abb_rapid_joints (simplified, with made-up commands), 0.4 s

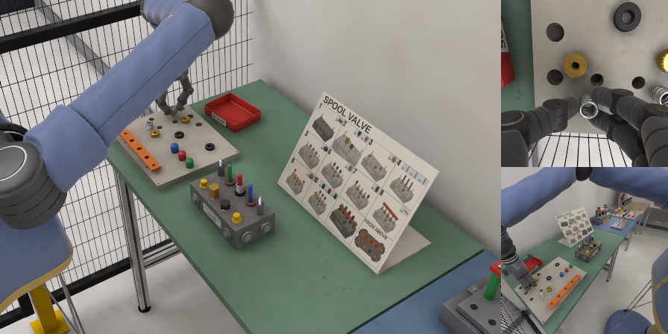R joints 107 -8 -115 80 -65 20 6, 748 258 39, 0 0 -100, -99 12 0, 10, tips 0 -16 176, 15 16 177, -15 17 178. Torso joints 671. Base. Camera -191 -1191 1174, 51 59 -63, 75 -66 0
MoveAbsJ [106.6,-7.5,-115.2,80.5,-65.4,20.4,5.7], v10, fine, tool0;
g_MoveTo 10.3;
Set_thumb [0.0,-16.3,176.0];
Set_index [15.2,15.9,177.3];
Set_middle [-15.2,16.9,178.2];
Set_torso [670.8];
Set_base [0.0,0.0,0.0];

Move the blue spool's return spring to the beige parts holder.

MoveAbsJ [105.5,-7.6,-115.6,80.3,-64.8,19.3,5.7], v40, fine, tool0;
g_MoveTo 0.0;
Set_thumb [0.0,-15.9,175.6];
Set_index [15.2,16.0,176.9];
Set_middle [-15.2,16.0,177.8];
